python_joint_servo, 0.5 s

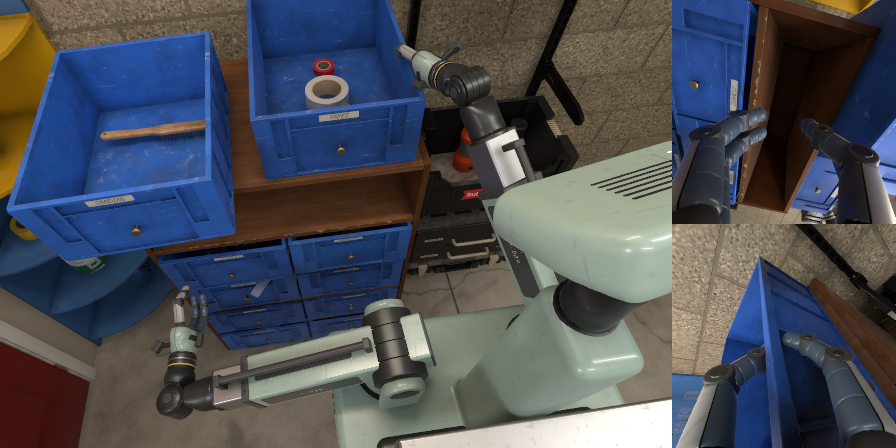R joints -20 126 74 -4 -57 153, 643 37 1401, 89 27 -37, -15 -58 -80, 19, tips 0 -16 146, 12 7 147, -12 34 147. L joints 92 76 47 86 -95 87, 280 608 1078, 100 -6 -5, 6 18 98, 38, tips 0 28 146, 12 -27 146, -12 -27 146. Torso joints 692. Camera -186 284 2017, 55 -4 -84, -13 -99 -4
right.servo_j([-0.356, 2.194, 0.074, -0.068, -0.999, 2.666])
right.gripper.move(0.019)
right.move_thumb(0.000, -0.016, 0.146)
right.move_index(0.012, 0.007, 0.147)
right.move_middle(-0.012, 0.034, 0.147)
left.servo_j([1.600, 1.332, 0.047, 1.500, -1.650, 1.514])
left.gripper.move(0.038)
left.move_thumb(0.000, 0.028, 0.146)
left.move_index(0.012, -0.027, 0.146)
left.move_middle(-0.012, -0.027, 0.146)
torso.move(0.692)

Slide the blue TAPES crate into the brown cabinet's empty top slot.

right.servo_j([-0.356, 2.193, 0.074, -0.069, -0.995, 2.670])
right.gripper.move(0.000)
right.move_thumb(0.000, 0.013, 0.131)
right.move_index(0.012, -0.011, 0.136)
right.move_middle(-0.012, 0.010, 0.140)
left.move_thumb(0.000, 0.029, 0.145)
